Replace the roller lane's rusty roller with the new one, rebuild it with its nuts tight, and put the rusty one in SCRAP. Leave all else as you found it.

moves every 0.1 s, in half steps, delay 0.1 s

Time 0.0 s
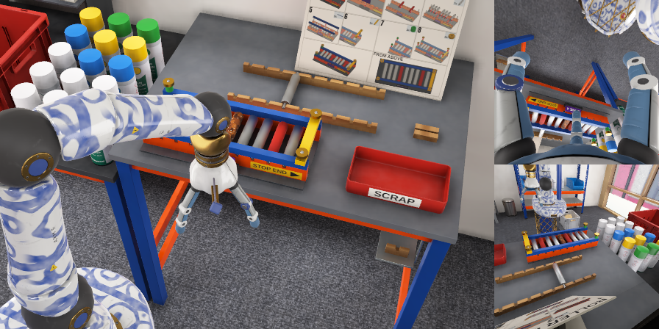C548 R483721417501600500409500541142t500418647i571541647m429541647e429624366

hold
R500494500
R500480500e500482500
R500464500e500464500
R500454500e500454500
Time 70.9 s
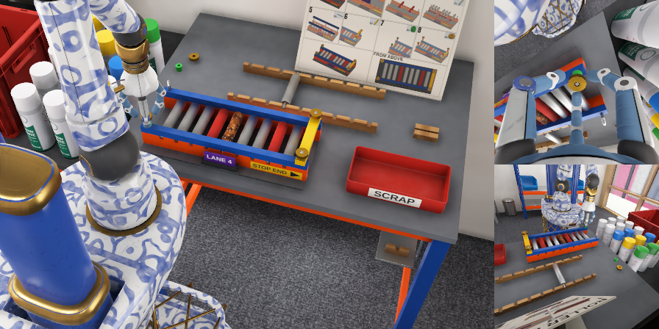C548 R435740502500600500487500599040t500472646i524513646m476514647e422615451

R498500501499616498500
R500500500500616500500
R502500499500614500500e463508503
R502500499499612498500
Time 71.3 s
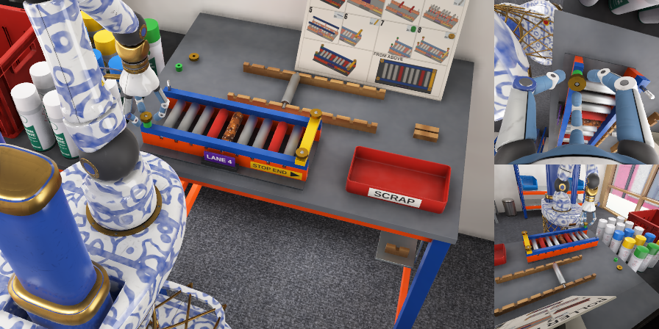C548 R435740503500600500566500575040t500472646i524513646m476514647e416616452

R500500500499614498500
R500500500502612499500
R500500500502614499500e440522507
R499500498499614498500
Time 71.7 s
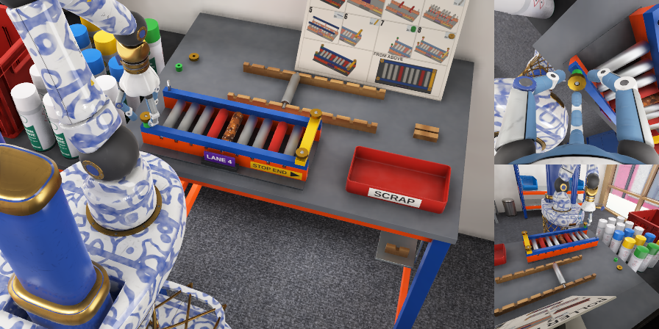C548 R435740502500600500599500512040t500472646i524513646m476514647e406619453

R500500500499614498500
R500500500500614500500
R500500500500614500500
R500500500500614500500
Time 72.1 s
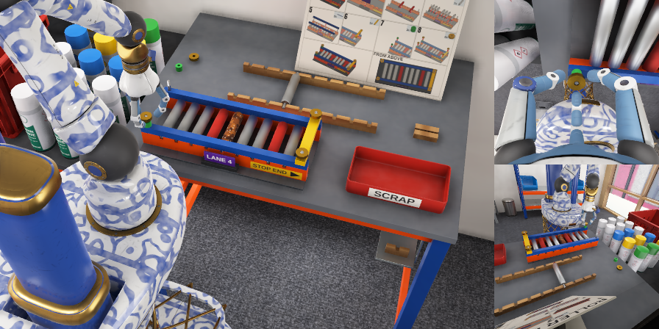C548 R435740502500600500568500426040t500472646i524513646m476514647e392626455

R500500500499614498500
R502500499500614500500
R500502500500614500500
R502502499498610501500
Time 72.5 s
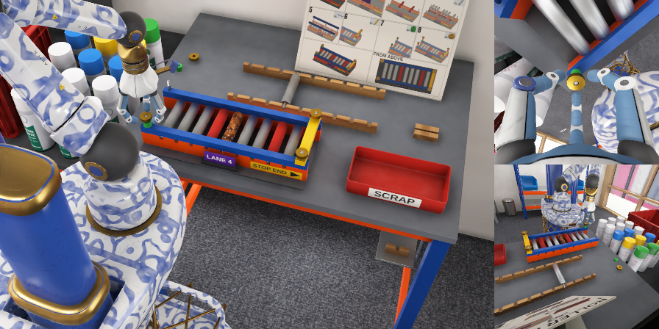C548 R435740502500600500489500401040t500472646i524513646m476514647e379636458

R502502499498598501500
R500502500500582500500
R500502500499572498500e462560519
R500502500500546500500e466562521
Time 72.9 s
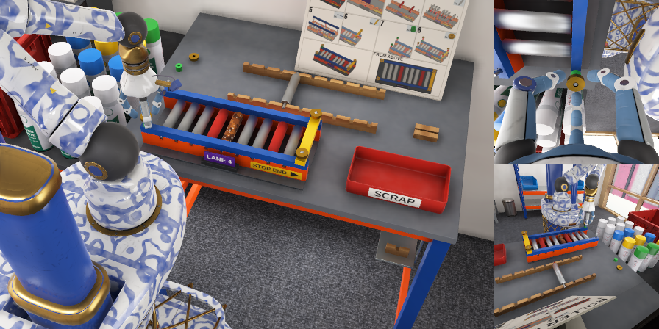C548 R435740502500600500426500432040t500472646i524513646m476514647e371646462

R500502500500518500500
hold
R502500499498500501500
hold
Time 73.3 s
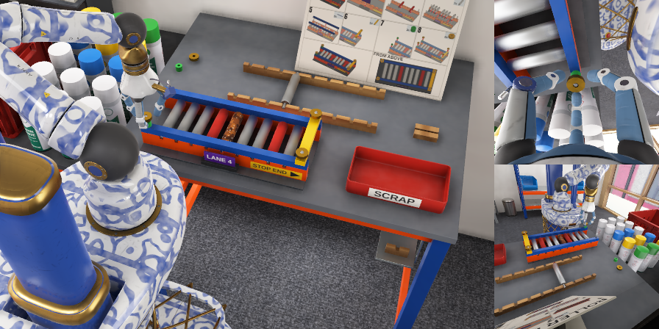C548 R435741502500600500414500449040t500472646i524513646m476514647e367654464

hold
Rt500501500i499500500m502499500
Rt500507500i496498500m504497500
Rt500504500m504497500
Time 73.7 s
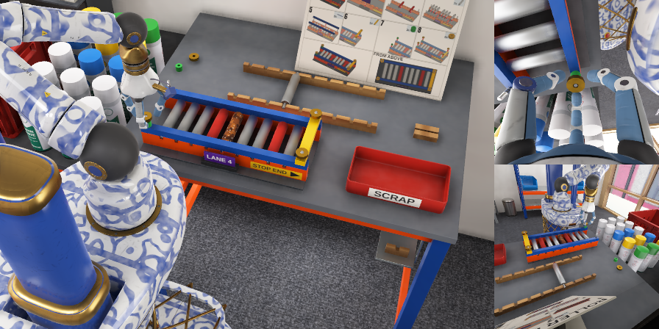C548 R435741502500600500414500449040t500472646i524513646m476514647e367654464

Rt500504500i496498500m505497500
Rt500504500i496498500m505498500
Rt500504500i496498500
Rt500501499i498499499m503498498
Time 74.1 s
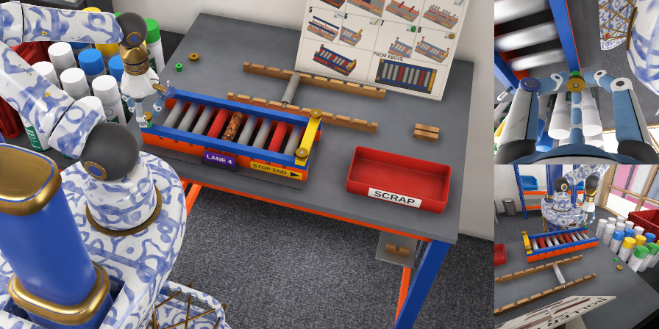C548 R435741502500600500414500449028t500478646i520511646m481511647e367654464

R500500500t500503498i495497497m507496496
R500500500500496500500
R500498500500460500500t500504498
R500498500501414502500t500505498i495497498m507496497
R500498500501388502500i494497497m508496496e526454485
